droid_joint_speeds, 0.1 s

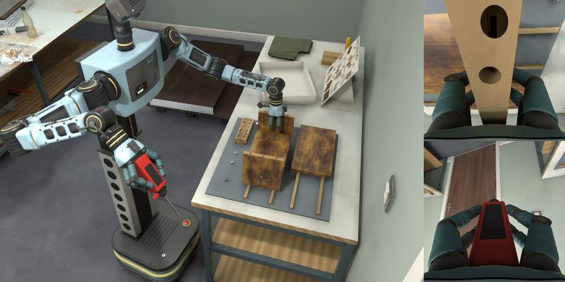R joints 97 105 -74 126 80 -66 -61, 457 -443 511, 74 -6 -67, 9 100 0, 35, tips 18 -27 129, 19 24 130, -19 25 130, -19 -25 130. L joints 32 35 -21 65 39 -84 -81, 539 395 135, 11 2 -99, -14 99 0, 20, tips 18 18 131, 19 -18 131, -19 -18 131, -19 18 131. Torso joints 866. Base. Camera 961 -994 1277, -37 66 -65, 88 47 -3

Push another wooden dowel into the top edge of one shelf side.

[0.01, 0.09, 0.00, 0.03, 0.05, 0.03, -0.06, 0.82, 0.000, 0.000, 0.000, 0.000, 0.000, 0.000, 0.000, 0.000, 0.000, 0.000, 0.000, 0.000, -0.12, 0.23, 0.11, 0.70, 0.06, -0.39, 0.26, 0.86, 0.000, 0.030, 0.010, 0.000, -0.049, 0.020, 0.000, -0.049, 0.020, 0.000, 0.049, 0.020, 0.001, 0.000, 0.000, 0.00]
